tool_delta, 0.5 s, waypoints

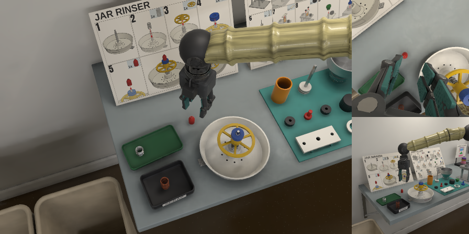R 32 849 537, 1 100 0, 85 -1 -53, 43. Camera 975, -3 86 50, 100 3 0

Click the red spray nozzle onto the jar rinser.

R503481545501500476500
